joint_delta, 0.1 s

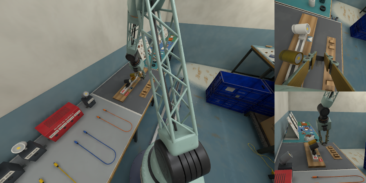R joints 16 38 113 -61 27 95, 745 -340 104, 12 -44 -89, -84 -53 15, 35. Torso joints 66. Base. Head -32 45. Camera 49 167 716, 60 -38 -70, -53 -85 0

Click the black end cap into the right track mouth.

R521523432563534427465 B500500500 E501500
